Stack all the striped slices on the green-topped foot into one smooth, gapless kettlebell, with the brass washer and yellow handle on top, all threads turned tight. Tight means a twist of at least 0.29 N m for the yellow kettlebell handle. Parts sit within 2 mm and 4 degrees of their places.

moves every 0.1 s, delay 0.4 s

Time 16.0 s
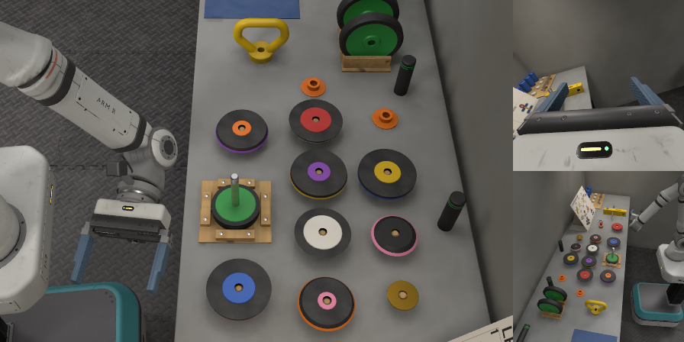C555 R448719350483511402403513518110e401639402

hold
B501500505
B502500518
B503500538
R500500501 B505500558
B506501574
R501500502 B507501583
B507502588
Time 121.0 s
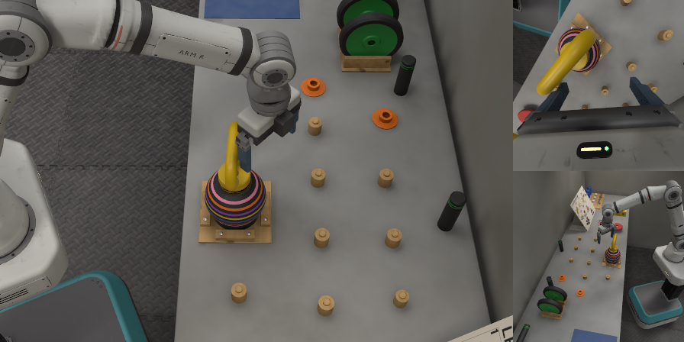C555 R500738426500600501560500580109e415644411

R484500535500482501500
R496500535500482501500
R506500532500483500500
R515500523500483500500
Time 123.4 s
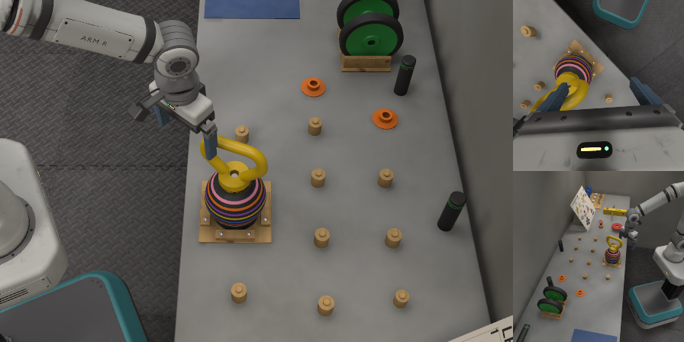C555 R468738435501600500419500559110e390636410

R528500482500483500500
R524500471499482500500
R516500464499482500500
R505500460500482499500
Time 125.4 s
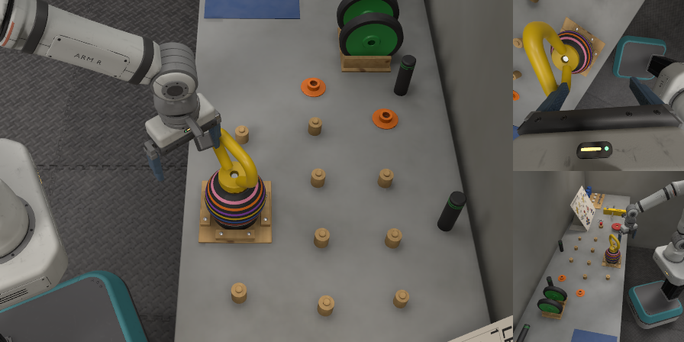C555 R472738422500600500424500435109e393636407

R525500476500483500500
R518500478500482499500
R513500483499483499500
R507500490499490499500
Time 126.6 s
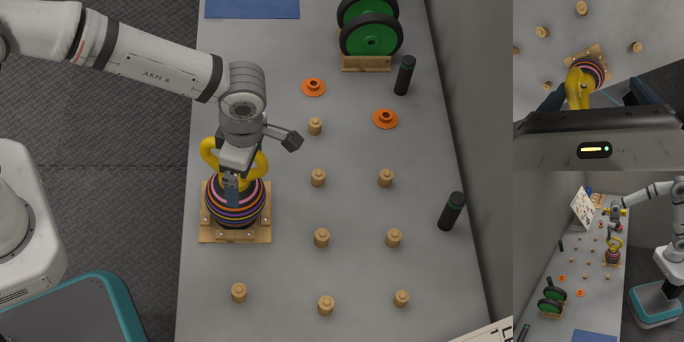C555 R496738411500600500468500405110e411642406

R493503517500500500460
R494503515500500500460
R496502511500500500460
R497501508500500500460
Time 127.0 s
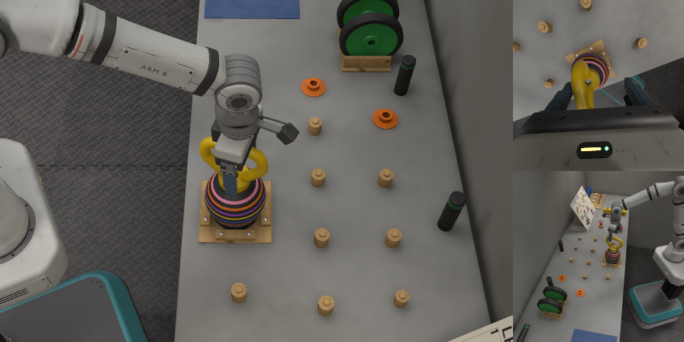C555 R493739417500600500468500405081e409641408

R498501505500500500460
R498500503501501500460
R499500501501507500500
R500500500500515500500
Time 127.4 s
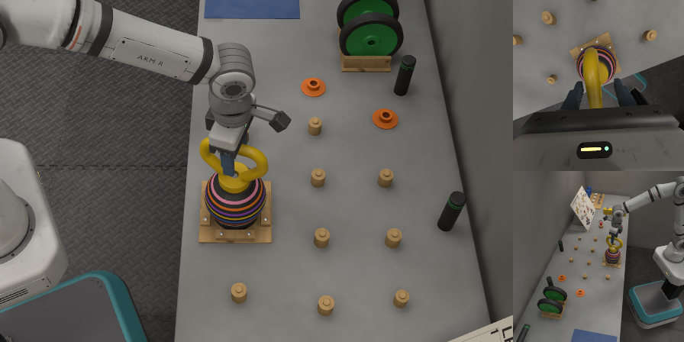C555 R491740423500600500468500405045e408641410

R499500499500527500500
R499500499500537500500
R499500499500541500500
R499500499501541500500
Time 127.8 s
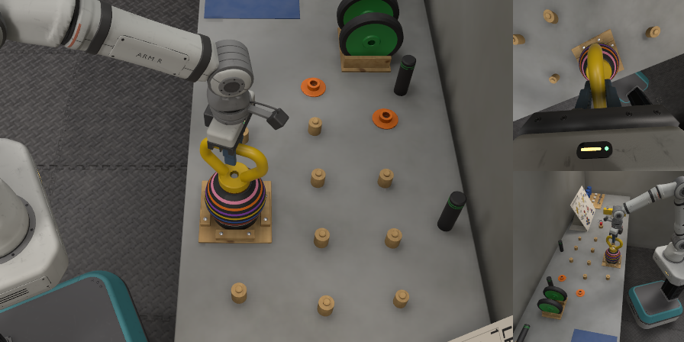C555 R490740424500600500461500408021e408641410

R499500499501541500500
R499500499501542500500
R499500499501542500500
R499500499501541500500
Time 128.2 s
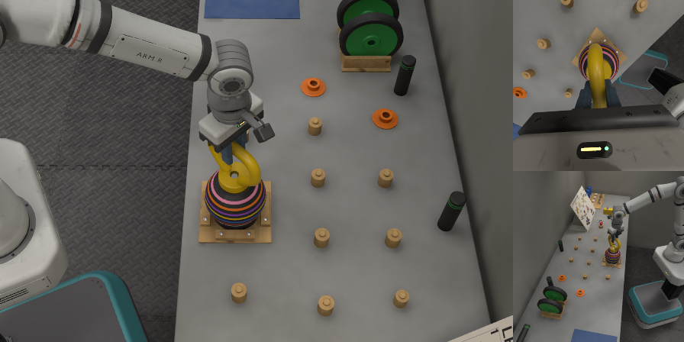C555 R490740424500600500420500440021e408641410

R499500499501541501500
R499500499501541501500
R499500499500535500500
R500500499500528500500
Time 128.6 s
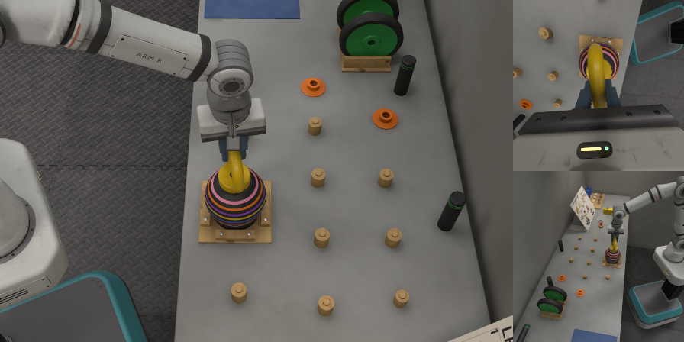C555 R490740424501600500400501498021e408641410

R500500499500521500500
R500500499500517500500
R500500499501515500500
R500500499501514500500
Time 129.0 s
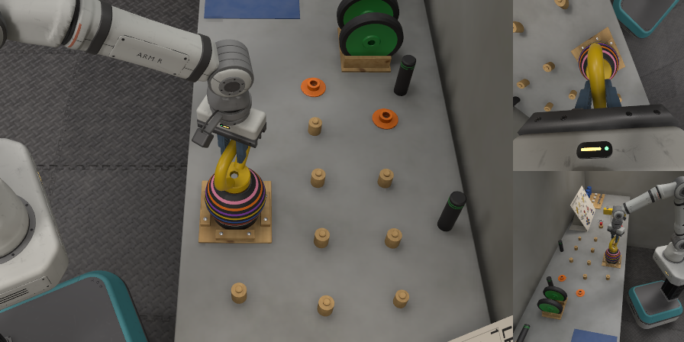C555 R490740424500600500414500550021e408641410

R500500499500510500500
hold
hold
R500500500500503500521
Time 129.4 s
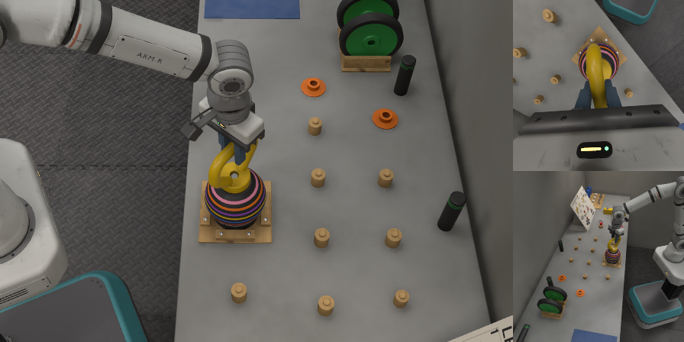C555 R490740424500600500427500568023e408641410

hold
hold
hold
hold
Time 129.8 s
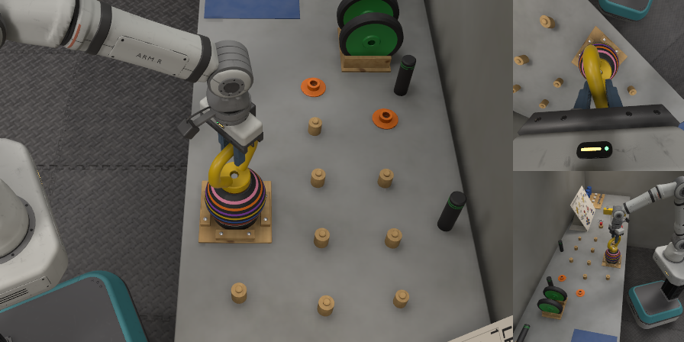C555 R490740424500600500430500571024e408641410

hold
R500499500
R500494500
R500487500
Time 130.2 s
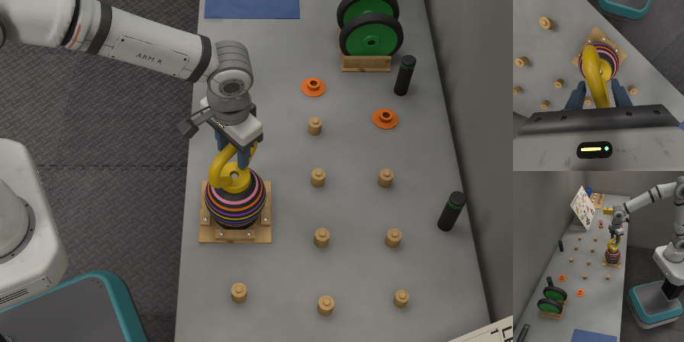C555 R490741424500600500432500573045e408641410

R500477500
R500469500
R500462500
R500461500
R500467500
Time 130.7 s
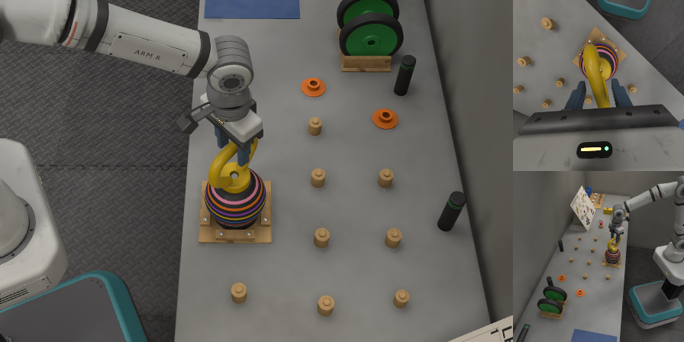C555 R490735424500600500432500573045e406640409

R501476499
R501486500
R500493500
hold
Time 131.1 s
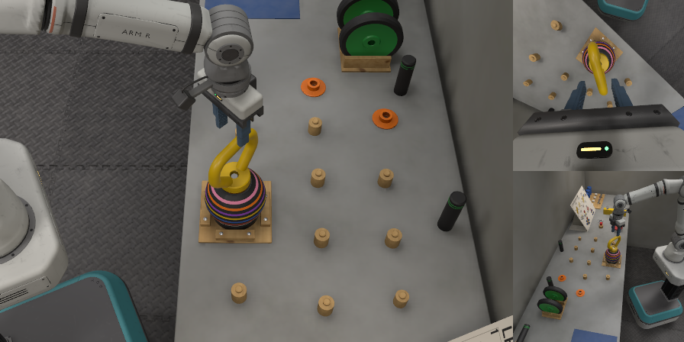C555 R490720424500600500432500573045e401638409

R500499500
hold
hold
hold
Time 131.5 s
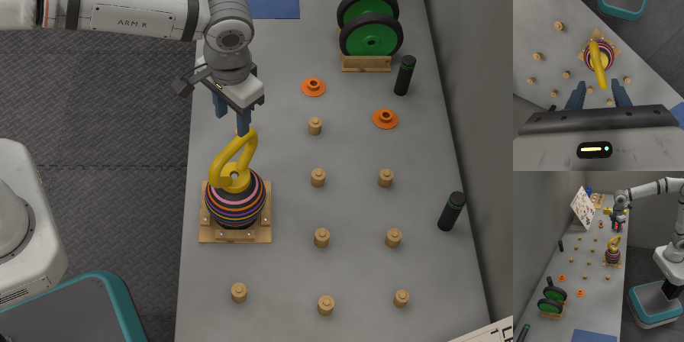C555 R490716424500600500432500573045e400638409

hold
hold
hold
hold
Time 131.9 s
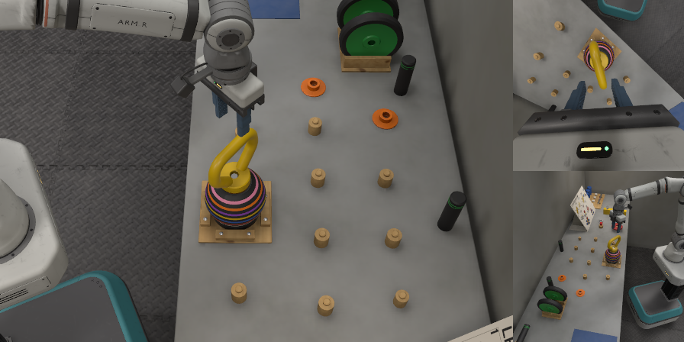C555 R490716424500600500432500573045e400638409

hold
hold
hold
hold
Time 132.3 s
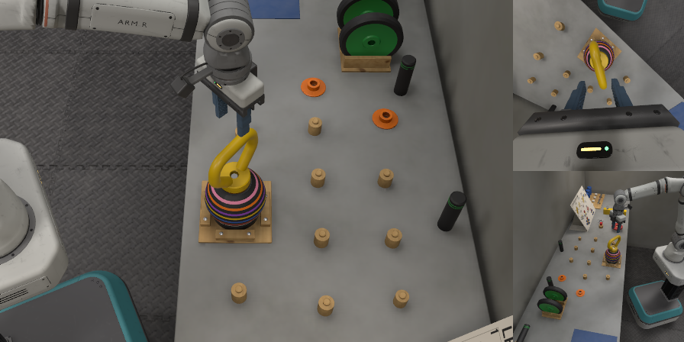C555 R490716424500600500432500573045e401638409

done
